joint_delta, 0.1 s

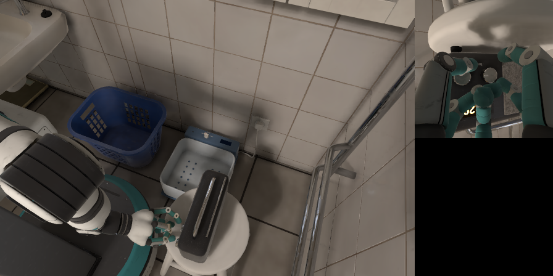R joints 98 77 126 -27 -77 -45, 113 -423 512, 34 -77 -54, 69 -19 70, 37, tips 0 -28 146, 43 -14 147, 17 23 146, 13 -18 90, 15 5 117. Torso joints 527. Camera -61 -602 1376, 51 21 -83, 37 -93 0

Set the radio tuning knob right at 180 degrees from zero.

R408472530693521348499t500500500i499500500m499500499r499501504l503501496
